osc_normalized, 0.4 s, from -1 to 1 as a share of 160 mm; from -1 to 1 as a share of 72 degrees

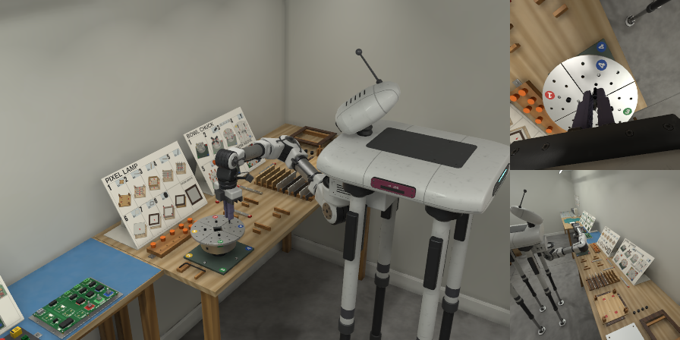R 581 205 1024, -1 1 -100, -95 31 1, 9. Base. Camera -488 1559 2063, 51 -73 -45, -82 -57 -2

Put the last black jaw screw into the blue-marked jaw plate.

[-0.013, -0.001, -0.064, 0.000, 0.001, 0.003, 1.00, 0.000, 0.000, 0.000]
